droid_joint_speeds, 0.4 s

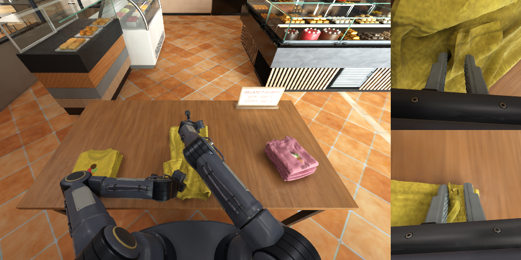R joints -32 100 -44 37 -32 35 50, 752 -29 832, 68 -37 -64, 0 -87 50, 20. L joints 50 95 55 135 -151 77 156, 382 65 832, 51 -25 -83, 71 -42 56, 22. Torso joints 581. Base. Head 0 49. Camera 52 2 1593, 66 0 -75, 0 -100 0

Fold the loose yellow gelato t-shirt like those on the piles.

[0.00, -0.01, 0.00, 0.02, 0.00, -0.01, 0.00, 0.82, -0.01, -0.01, 0.03, 0.01, 0.03, 0.01, 0.00, 0.80, 0.000, 0.000, 0.000, 0.000, 0.00, 0.00]
